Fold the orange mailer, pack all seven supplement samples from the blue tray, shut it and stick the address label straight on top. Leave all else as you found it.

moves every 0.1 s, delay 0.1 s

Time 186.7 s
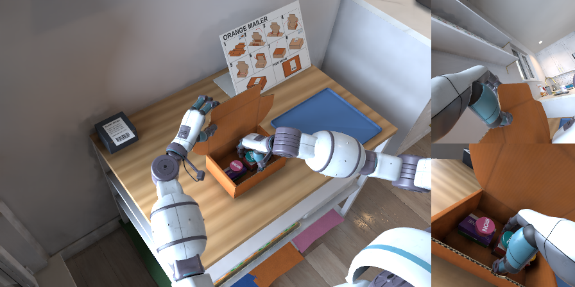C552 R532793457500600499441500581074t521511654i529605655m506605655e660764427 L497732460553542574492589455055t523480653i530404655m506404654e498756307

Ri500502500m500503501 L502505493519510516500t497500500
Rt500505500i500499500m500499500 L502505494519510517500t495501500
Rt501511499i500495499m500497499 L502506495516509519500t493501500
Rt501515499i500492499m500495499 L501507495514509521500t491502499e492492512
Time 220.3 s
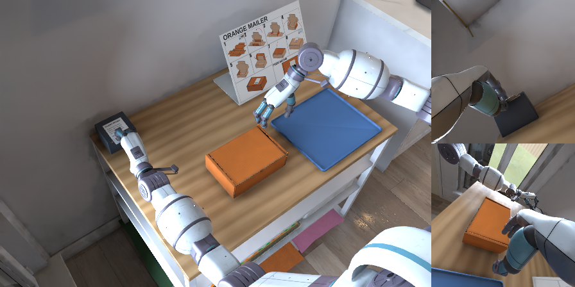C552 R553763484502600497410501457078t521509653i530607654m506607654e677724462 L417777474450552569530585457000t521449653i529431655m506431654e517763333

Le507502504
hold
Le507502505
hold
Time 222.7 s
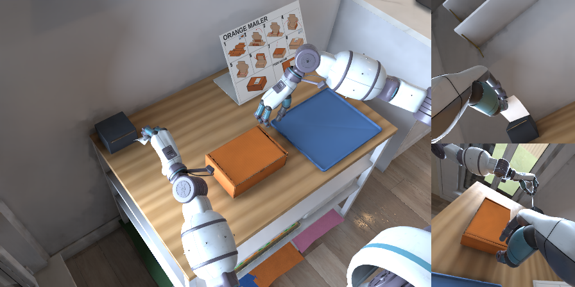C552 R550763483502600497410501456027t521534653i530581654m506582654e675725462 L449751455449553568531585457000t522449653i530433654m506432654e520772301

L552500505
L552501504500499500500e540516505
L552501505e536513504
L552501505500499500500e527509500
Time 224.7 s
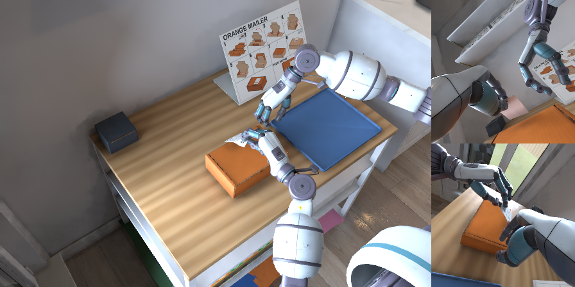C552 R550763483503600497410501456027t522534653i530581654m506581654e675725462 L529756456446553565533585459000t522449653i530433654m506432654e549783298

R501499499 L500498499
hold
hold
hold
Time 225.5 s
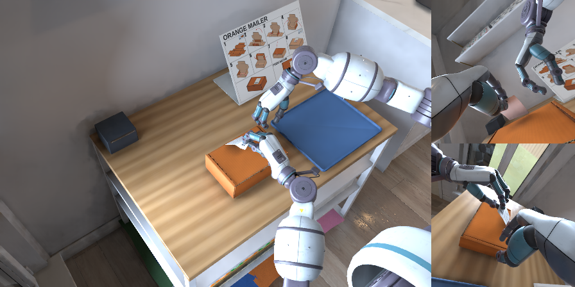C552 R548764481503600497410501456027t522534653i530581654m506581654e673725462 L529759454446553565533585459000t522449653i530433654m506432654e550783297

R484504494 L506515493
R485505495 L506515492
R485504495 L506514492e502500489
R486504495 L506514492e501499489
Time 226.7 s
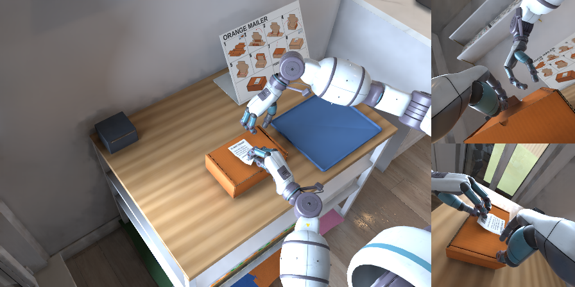C552 R538767478503600497410501456027t522534653i530581654m506581654e664727461 L534770448446553565533585459000t522449652i530434654m506433653e554783288

R496500496
R487500488 Lm500502499
R479500482
R477500480500501500500
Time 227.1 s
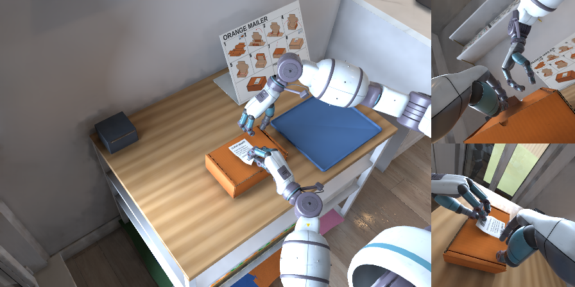C552 R535767475502600497410501456027t522534653i530581654m506581654e662728461 L534770448446553565533585459000t522449652i530434654m506432653e554783288

R478500480
R479501480
R481504480e486503498
R486509480
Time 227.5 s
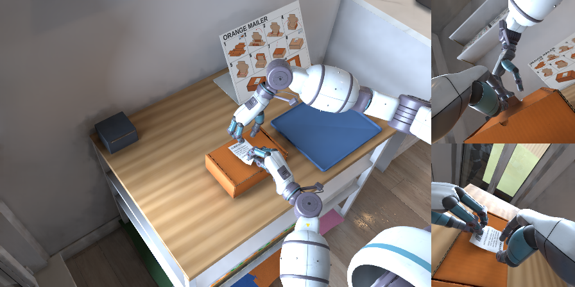C552 R525767466503600497410501457027t522534653i530581654m506581654e655730460 L534770448446553565533585459000t522449652i530434654m506432653e554783288

R491512484
R496515492 L500499501
R499515499 L499500501
R501514501
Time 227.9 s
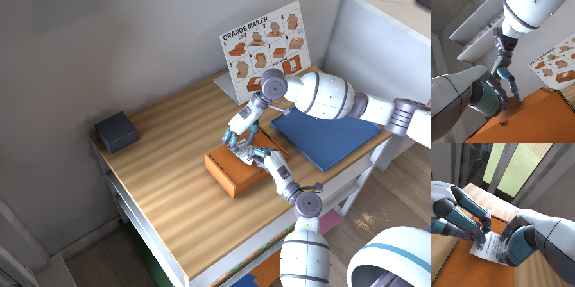C552 R522773461503600497410501457027t522534653i530581654m506581654e652732458 L534770448446553565533585459000t522449652i530434654m506433653e554783288

R501512501 L499500501t501493498
R501516500m500501501 Lt501492498i500506498
R500518500 L499501502
hold
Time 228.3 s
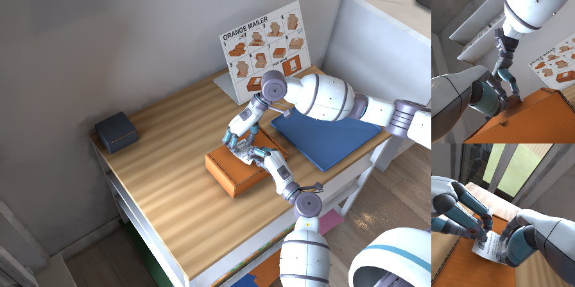C552 R522774461502600498410501457026t522534653i530581654m506580654e652733457 L534770448446553565533585459000t522449653i530433654m506433653e553783288

Rt500503500i500499500 Lt501492497
Rt500508498i500496499m500499500 Li499507497
Rt501513497i500494498m500498499
Rm500498500
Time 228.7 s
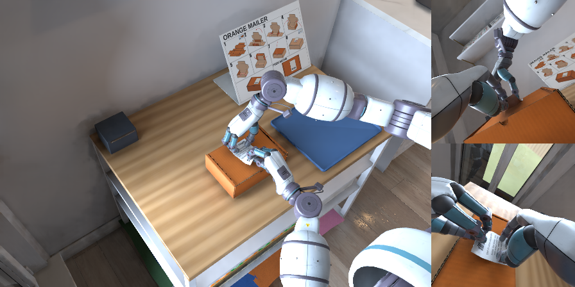C552 R522774461503600498410501457024t521535653i530580654m506580653e651733458 L534770448446553565533585459000t522449653i530433654m506433653e553783288

Ri500496499
Rt501511498i500498500 L498499504
Rt501510498 L497499505t502489497i500508497m500502499
hold
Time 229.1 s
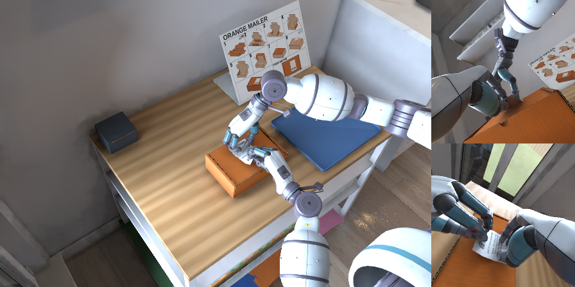C552 R522774461503600498410502457018t522538652i530574652m506578652e652733458 L534770448446553565533585459000t522449652i530433654m506433653e553783288

Rt501508499i500501501
Rt501505499i500503501m500501501
Rt500503500
Rt500501500i500505501m500502501 Lt501495498i500504498m500501499
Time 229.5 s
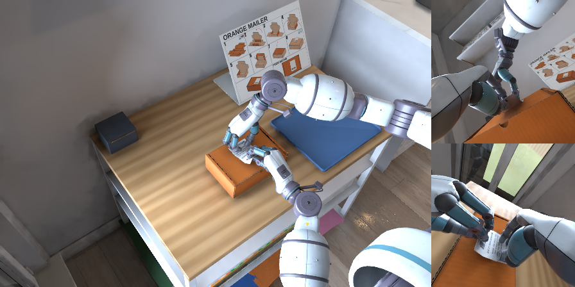C552 R522774462503600498410502457018t521538652i530574653m506578652e652733458 L534770448446553565533585459000t522448653i530433654m506433653e553783289

Rt500500501m500503502 Lt499500500i500501500m500501500
L498500503t500501500i500499500m500499500
Rt500499501i500504502 L498499504t500501500
L497499504t500501500i500499500m500498500
Ri500504501 L497499503t501501500i500499500
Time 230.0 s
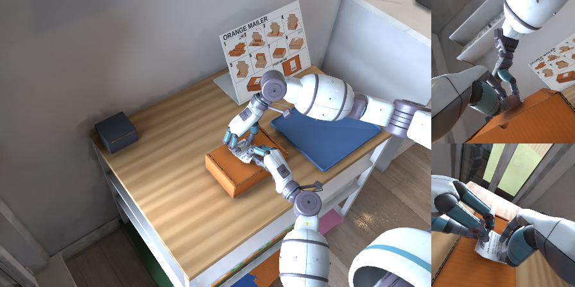C552 R522774461503600498410502457019t521537653i530576653m506577653e651733458 L533769449446553565533585459000t521450653i530431654m505431653e553783289

L498498503t501506500i500495500m500495500
L498498503t501512500i500491500m500491500
L499499502t501514500m500492501
Rt500499500 L500500500t501512500m500496501
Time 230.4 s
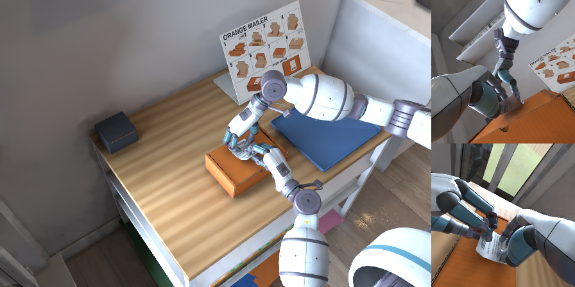C552 R522774461503600498410502457020t521537653i530577653m506578653e651733458 L533768449446553565533585459009t521456653i530427654m505426653e553783290

L501500498t501508500
L502501497
Rt500501501i500503501 L503500497t500501499
Rt500503500i500502501m500503501 L504500496t500498499
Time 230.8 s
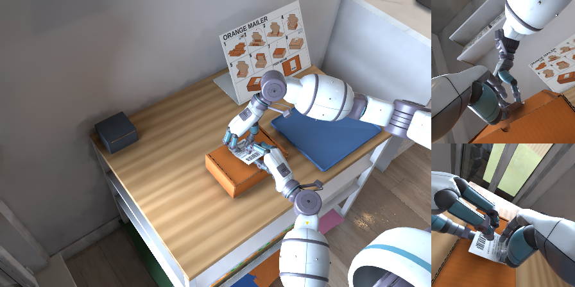C552 R522774461503600498410502457021t521536652i530577653m506577653e652733458 L533768448446553565533585459027t522469653i530422654m505422654e553783289

Rt500504500i500501501 L504499495t499496499
Rt500503500 L505499494t499495500
Rt500502500i500502501 L506498493t499495500
Rt499501500 L507498491t498495500
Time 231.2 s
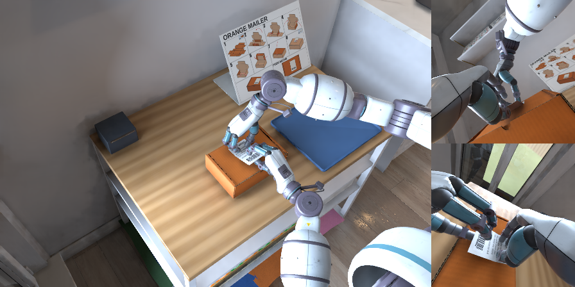C552 R522774461503600497410502457021t522536653i530577654m506578653e651733458 L534768447446553566533585459024t523467653i530422654m505422654e554783288

Ri500503501m500502502 L508498489e501499490
L509497488t497496499
Rt498499501i500504501m500503502 L508497490
Lt497496498
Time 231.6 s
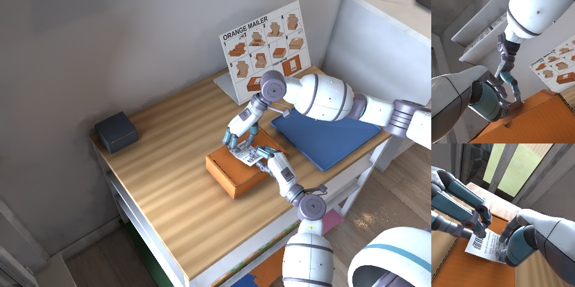C552 R522774461503600497410501457020t524537652i530576654m506578653e652733457 L536768444446552566533585459022t523464654i530422654m505422654e554783285

Lt500500499
Lt501501500
Lt501502501
R501517501
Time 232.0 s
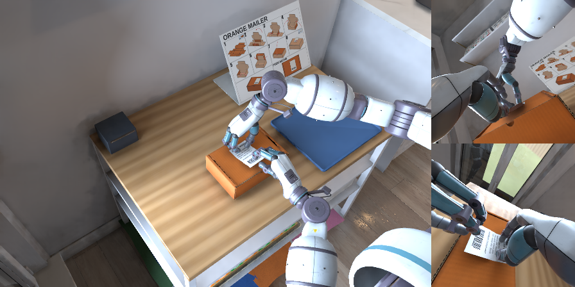C552 R522774461502600498410501457020t524538653i530577654m506579653e652733457 L538767442446553566533585459019t521461653i530422654m505422654e555783283

hold
L498504502
hold
hold
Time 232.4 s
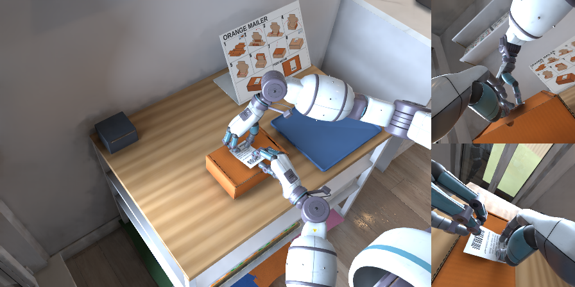C552 R522774461502600498410501457020t524538653i530577654m506579653e652733457 L538767442446553566533585459020t521462653i530422654m505422654e555783283

L499502501
hold
L498502501t500501500i500499500m500499500
R499517503t497496501i500504501 L494498491500502500500t500504500i500495500m500495500
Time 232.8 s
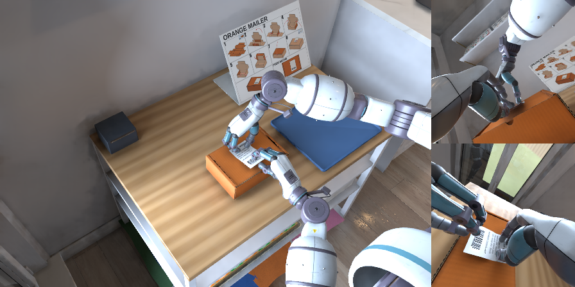C552 R522774461502600498410501457020t524538653i530577654m506579653e652733457 L538768442446553565533585459020t521462653i530422654m505422654e555783283

R498516505t497495501i500505501m500504502 L489494478500505500500t500508500i500492500m500492500
R496516507t497494501i500506501m499505502 L484498471500505500500t500509500i500491500m500491500e475489463
R495515508t496493501i500506501m499506502 L481507473500503500500e478488465
R495515510t494493501i500507501m499507502 L482516483
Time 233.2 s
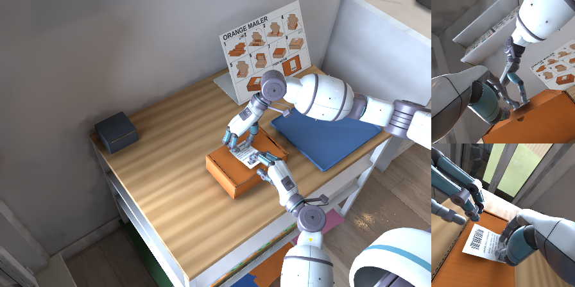C552 R521774462502600497410501457021t526538653i530579654m506579653e651733457 L535766434449553568531585458035t521469653i530414654m505414654e549781274

R496514511500499500500t492493501i500507501m500507502 L486520493
R497514509t491493500i499507501m500507502 L489521501
Rt491493500 L491519504
Rt492493500m499506502 L494514504
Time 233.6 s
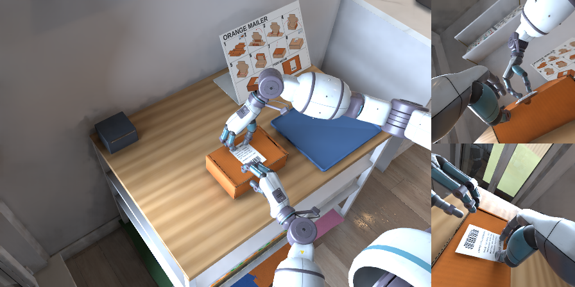C552 R520773464502600497410501456029t524534653i530583654m506582654e649732458 L529772429450552569531585457040t521472653i530411654m505412654e545778266

Ri499505501m499506502
Rm499507502
Rt501501500i500502500m500503501
Rt503508499i500497500m500499500
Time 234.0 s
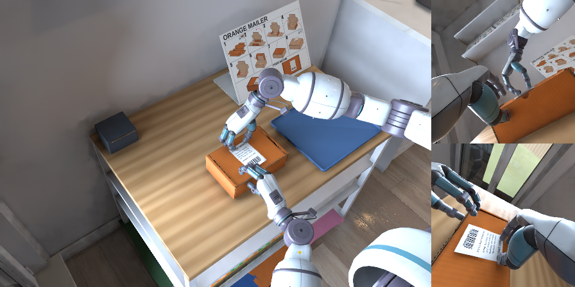C552 R519774464501600497410500456033t518530653i530584654m506584653e649732458 L528775430450552569531585457040t521472653i530411654m505412654e545778267

R500514503t504515498i500493499m500497500
Rt504520496i500489498m500495499
Rt503516496i500491498 L499503501
Rt501510498i500497500m500499500
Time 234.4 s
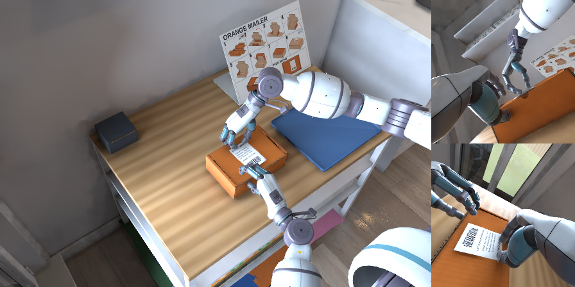C552 R520774465503600498410501456019t521539652i530576653m506580653e649732458 L528775430450553569531585457040t521472653i530411654m505412654e545778267

Rt500496502i500505502m500503502
Rt499487504i500511503m500506503
Rt499487503
R502513499 L498501500
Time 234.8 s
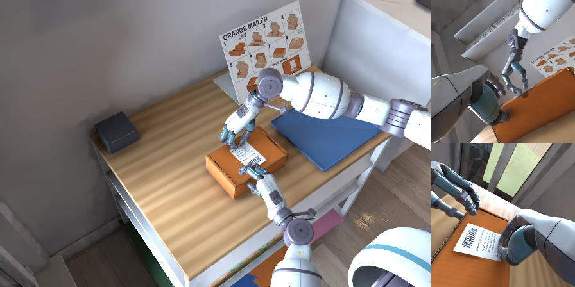C552 R519774465502600498410501456012t522544651i530575652m506579652e649732458 L528775430450553569531585457040t521472653i530411654m505412654e545778267

R505515495 L494501497
R508516491499499499500 L491501494
R510516488 L489502493
R511516487 L490501494
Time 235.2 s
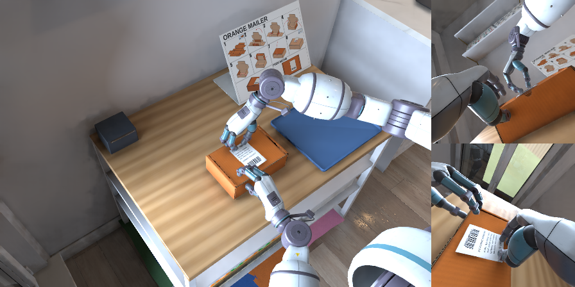C552 R521774462501600497410500456021t519539651i529580653m506581653e651733457 L525776427450553569531585457040t521472653i530411654m505412654e544777264

R511516487 L494501497
R511516486 L497500500500500500500e494498499
R512517485498499498500 Le495499501
R512517483
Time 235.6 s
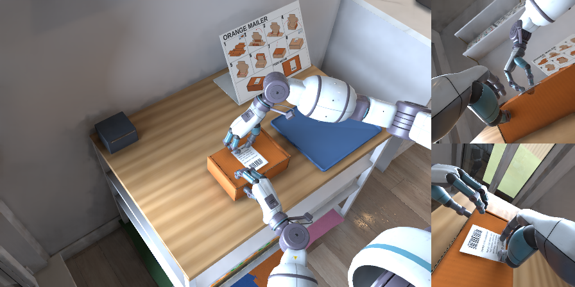C552 R523774460501600498410500457024t520538651i530581654m504583654e654734457 L524775426450553568531585457043t520474653i530411654m505412654e542776262

R512517481 Lt502497500
R512517479498498497500 Lt504495500
R512517478 Lt507494500
R512517477497497497500 Lt511492500
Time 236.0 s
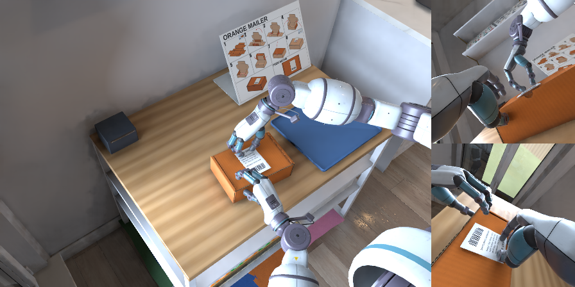C552 R528774455501600498409500459024t525536652i529581654m503579653e659735456 L525775424450555567532584455046t510478652i530411654m505412654e542775261

R509517478 Lt516490501
R508517482 Lt518488501
R509517487 Lt520487500
R511518487 Lt520486500
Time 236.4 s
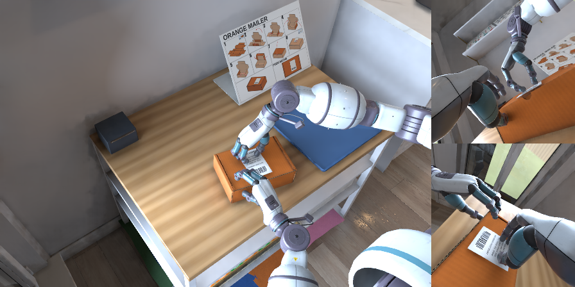C552 R530774449502600497410500457028t518533652i529580653m506582653e661736456 L524775424450555567531584455046t512477653i530411654m505412654e542776261

R511518487498499498500 Lt521486499
R510518488497499498500 Lt522485499
Lt521485498
Lt518485498
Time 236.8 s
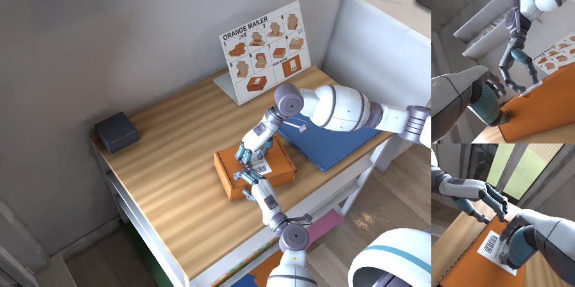C552 R533774445503600496410501456028t514534652i530583654m506581653e664737455 L524776425450554567531584455043t520475654i530411654m505412654e541775262

hold
Lt516485497
hold
Lt514485497
Lt512486497
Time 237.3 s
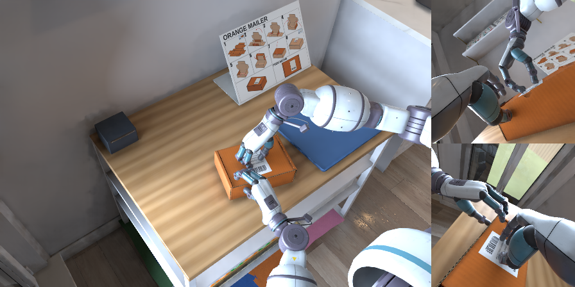C552 R533774445503600496410501456028t516534652i530583654m506581653e664737455 L524776425450554568530584455041t525473654i530411654m505412654e541775262

R502516498 L499500505t511489497i500498500m500497500
R502513498 L499498499t511493497i500494500m500494500
R502508499 L497495492t509498498i500491500m500491500
R500500502499501499500 L492489486t505506499i499489500m500490500
R499494501499502499500e499495504 L489484482t496514501i499491500m500491500
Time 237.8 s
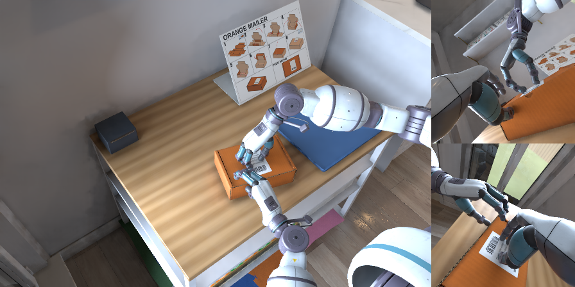C552 R533774445504600496410501456028t518534652i530583654m506581653e664737455 L523775423450554568530584456043t534469652i530406654m505406654e541775260

R500494496499505499500m500502501 L487481479t489515502
R502501491499507500500t500499500 L485481478t488511501i500498500e483485479
R502512493500505500500 L485481478
R501517498 L485481479
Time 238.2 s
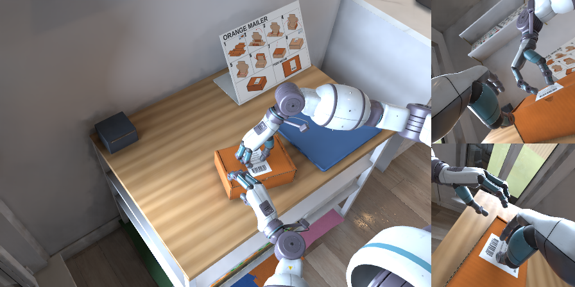C552 R533772443504600495408502461031t521532653i530584655m506584654e665736456 L518767415450553569531585457067t525485653i529397654m505397654e535770251

R500517500 L486482479500500500500
R502514501i500501500m500502502 L485482480
R502503501t500500501 L485482480e482480479
R502494498499502499500m499503502 L486484484e483482483
